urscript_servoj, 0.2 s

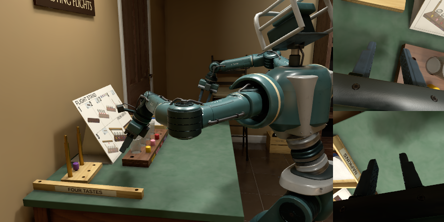R joints 111 27 -119 69 -65 63 -90, 623 -160 138, 24 18 -95, -78 -54 -30, 35. L joints 84 96 -85 119 61 -75 68, 406 504 102, 40 33 -85, 64 -77 1, 40. Torso joints 360. Base. Camera -461 1009 488, 75 -62 -25, -64 -77 -3
servoj([1.9392, 0.4705, -2.0729, 1.2011, -1.1285, 1.0920, -1.5728]) # right
rq_move(174) # right
servoj([1.4627, 1.6688, -1.4898, 2.0852, 1.0677, -1.3063, 1.1923]) # left
rq_move(162) # left
set_torso([0.360])
set_base([0.000, 0.000, 0.0000])

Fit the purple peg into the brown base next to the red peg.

servoj([1.4424, 1.6967, -1.4847, 1.9634, 1.0945, -1.2158, 1.0647]) # left
set_base([0.000, 0.000, -0.0002])
